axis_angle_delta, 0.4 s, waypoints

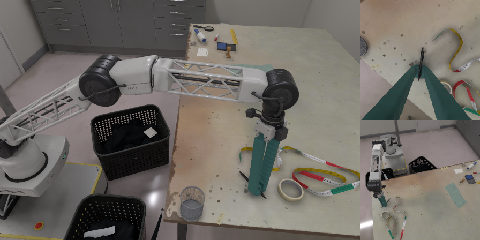R 1185 -181 846, 8 -11 -99, 79 61 0, 5. Camera 923 -676 1617, -5 73 -68, 100 8 1

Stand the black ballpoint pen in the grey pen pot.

position: -7.9 -3.8 12.0; rotation: -0.84 -0.53 -0.15 27.0; gripper: 0.4
